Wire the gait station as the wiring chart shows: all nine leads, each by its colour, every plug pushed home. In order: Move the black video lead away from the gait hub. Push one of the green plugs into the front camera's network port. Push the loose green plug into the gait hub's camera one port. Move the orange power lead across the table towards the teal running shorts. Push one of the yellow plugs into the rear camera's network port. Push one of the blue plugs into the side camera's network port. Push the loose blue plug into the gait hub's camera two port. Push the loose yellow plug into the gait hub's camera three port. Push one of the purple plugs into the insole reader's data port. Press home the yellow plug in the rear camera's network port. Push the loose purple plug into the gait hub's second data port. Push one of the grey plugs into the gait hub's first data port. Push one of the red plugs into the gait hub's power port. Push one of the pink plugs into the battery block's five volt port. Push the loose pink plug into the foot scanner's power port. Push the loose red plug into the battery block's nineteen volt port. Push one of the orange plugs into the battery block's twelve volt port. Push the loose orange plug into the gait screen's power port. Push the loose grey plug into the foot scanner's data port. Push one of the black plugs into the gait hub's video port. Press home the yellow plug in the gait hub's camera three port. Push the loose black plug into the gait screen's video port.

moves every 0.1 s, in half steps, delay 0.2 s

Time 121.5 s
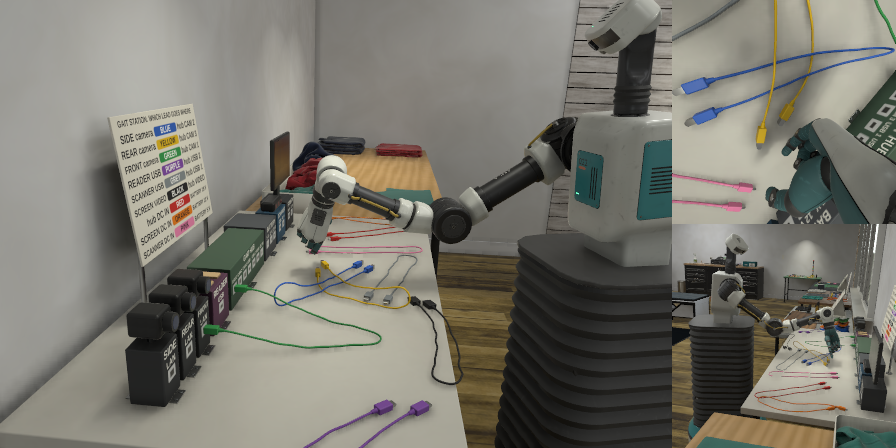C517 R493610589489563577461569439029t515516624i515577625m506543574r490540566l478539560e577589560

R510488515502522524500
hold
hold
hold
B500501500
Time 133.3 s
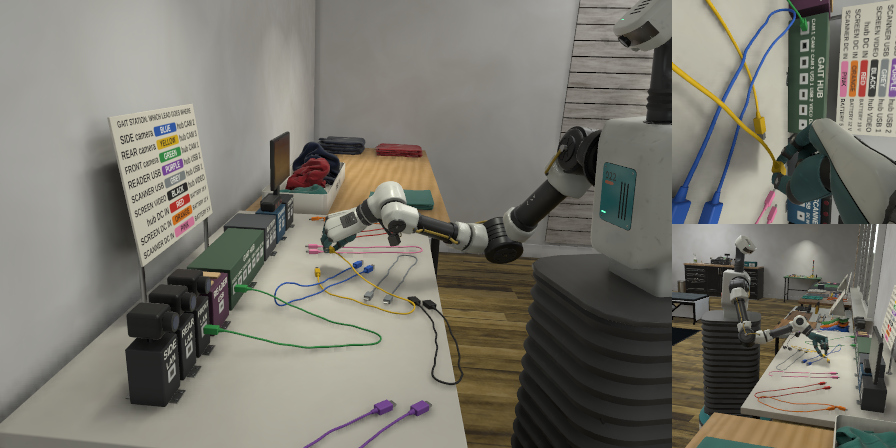C517 R503612583471573562410502456002t515535624i517559625m506544567r490540560l479540554e612601570

R499414417502482497500t502515495i502485495m500500497r500501498
R497422413502480497500t503518493i503483493m500501498l500501499
R492428408500480496500t503521492i503480492r499501499l500501499
R480446406499480497500t502513495i502487495m500501499r499501499
R462474405498478496500t502513496
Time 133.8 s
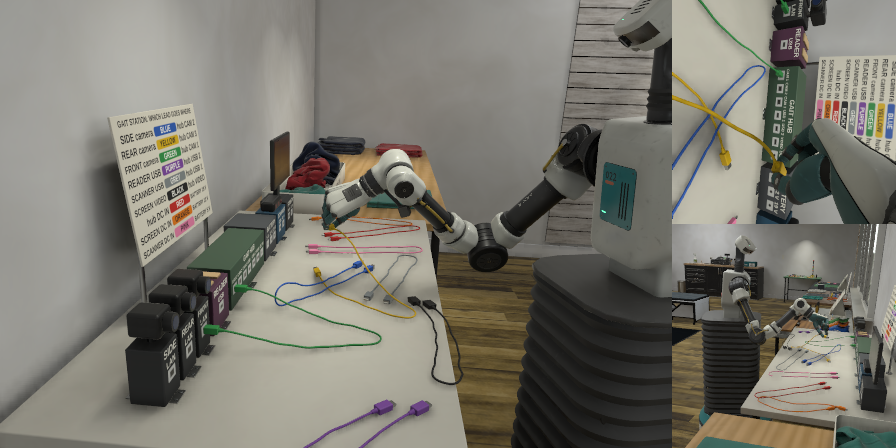C517 R501588559463573557420506441002t515535624i516559625m506545563r490542557l478542551e595603553

R449504409499478495500r500501499
R443530422499478493500
R443542435499482493500
R447542447499488497500t503517494i502484494
R464530463500492500500t503520493i503481493
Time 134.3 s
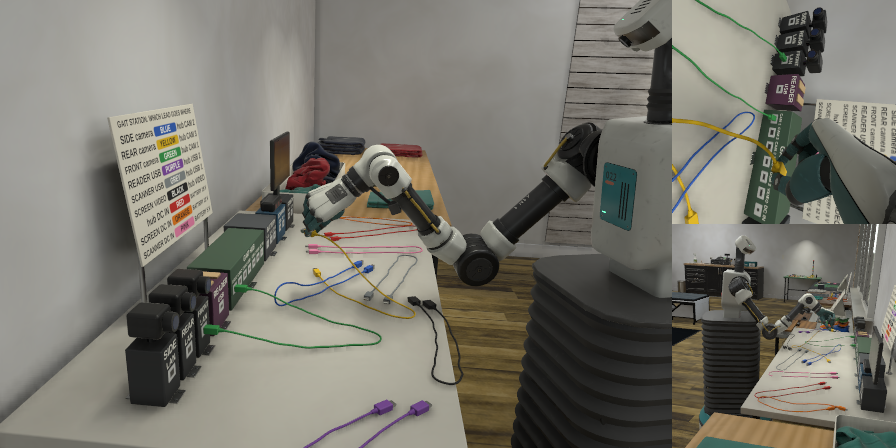C517 R489590539457575550432509427003t515535624i516559625m506545563r490543556l478542551e585601532

R485512482t504522491i504479491
R500498496t503521492i504480492
Rt502512496i500487495
Ri496486494
Rt505512496i498486495
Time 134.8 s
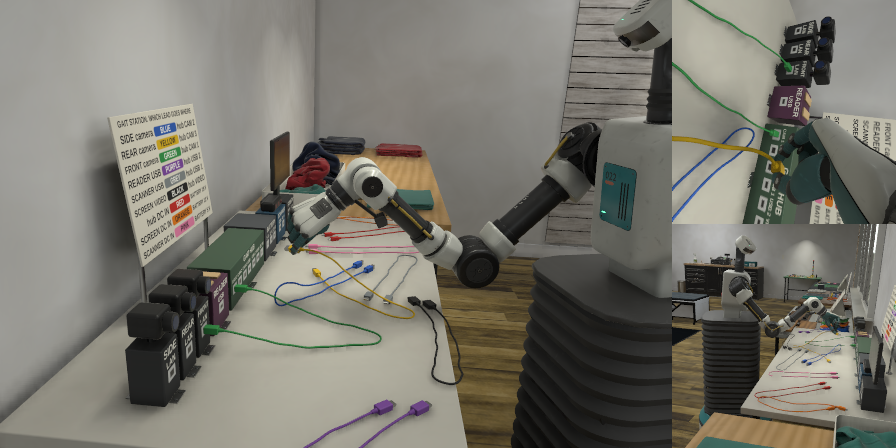C517 R483596533455576548435509424001t514536624i521559626m506545563r490543556l478542551e582599524

Ri501487495
B501502506
B502507520
R500496496 B503513537
B504518552
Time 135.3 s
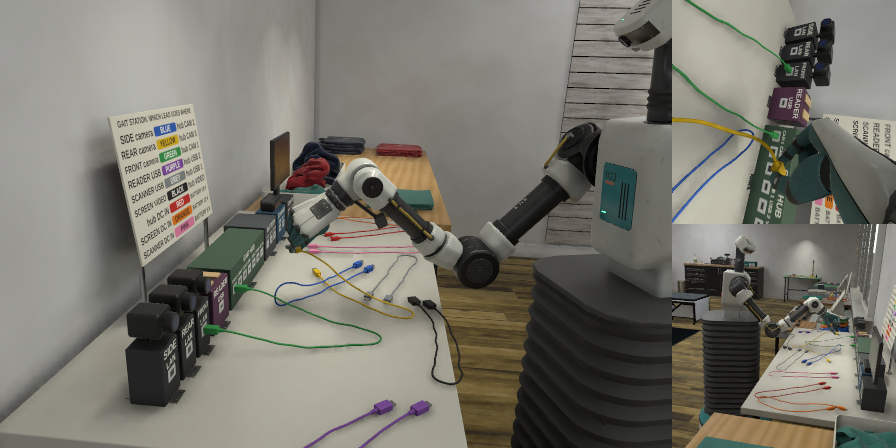C517 R482596530455576547436509423003t517535624i516559625m506545562r490543556l478542551e582600524

Rt500513496i502487496 B505521561
B504521560
B504518553
B503513539
B502507521
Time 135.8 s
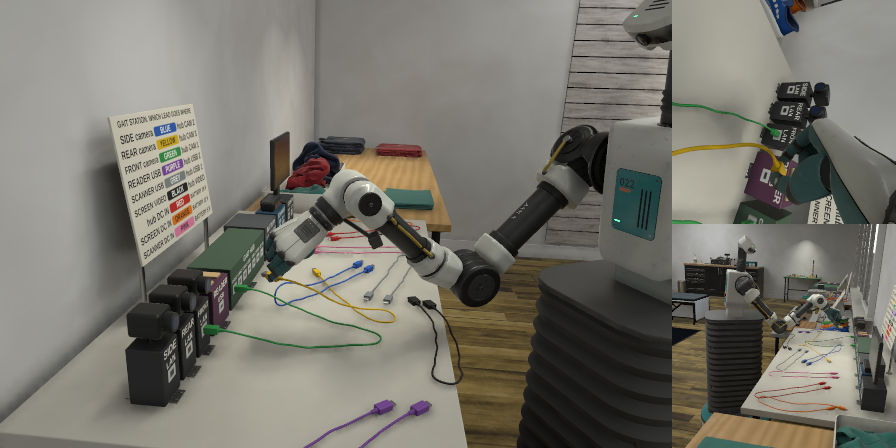C517 R475596485446576537452510413003t516535624i516560625m506545562r490543556l478542551e575599501

hold
hold
hold
hold
hold
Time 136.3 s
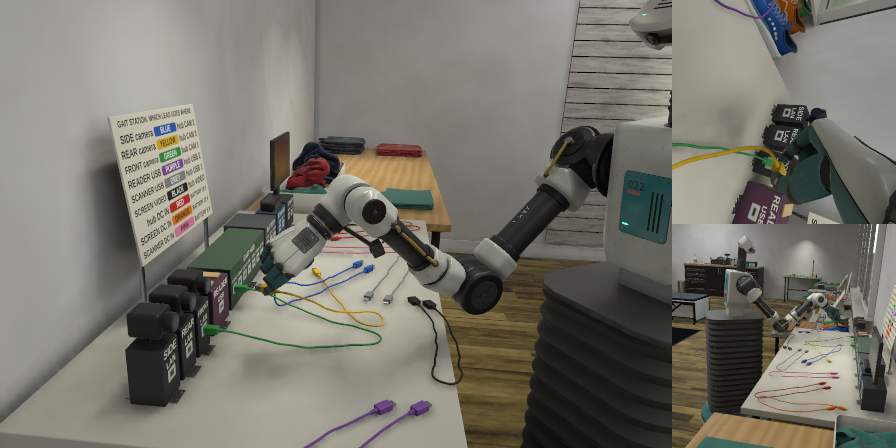C517 R475596474444576534457509410003t516535624i516559625m506545562r490543556l478542551e573600492

R504496498
R493508484499496502500
R475530456497486501500
R458552428495476501500
R449562416493466505500t501515495i503485495
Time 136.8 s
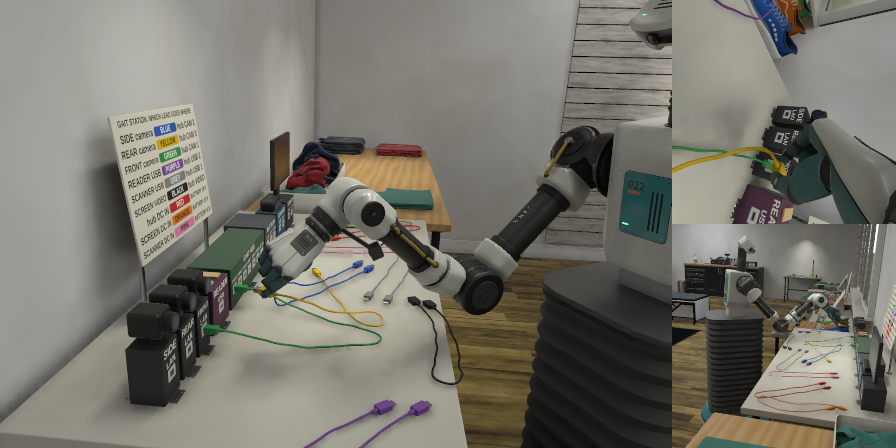C517 R473599470443576531461509408003t516535624i516559625m506545562r490543556l478542551e573599490

R444564424492464507500t501518493i503482493
R442558444492468507500t501521492i503479491
R443544470492478507500t502524490i504477489
R448524491494488506500t503526489i505474488
R462508502496494502500t504529487i506472486
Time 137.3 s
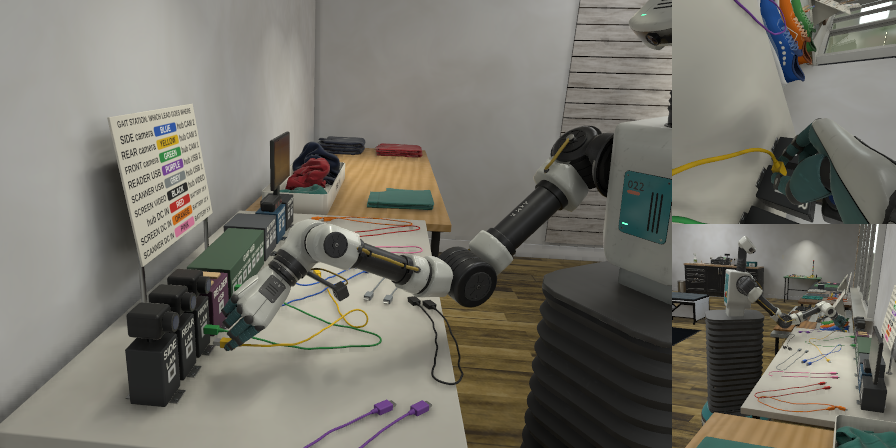C517 R459614453435575512485502401002t515535624i516559625m506545562r490543556l478542551e568593487

hold
R499496502t503526489i505475489
Rt502518493i503483493
R503496499t501513496i502488496
R502496501
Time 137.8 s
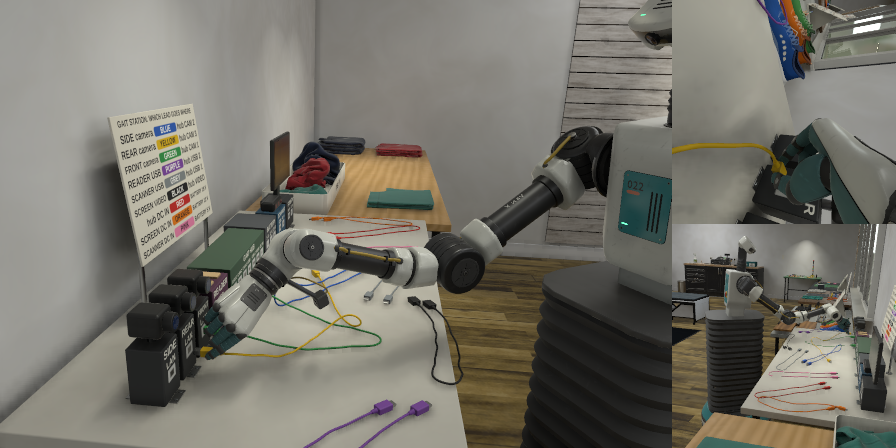C517 R452617453434575507489500401002t515535624i516559625m506545562r490543556l478542551e562587487

R499496506498498499500i502487495
R495494509497498498500t502513496
R490494506
R492496502
R498496499
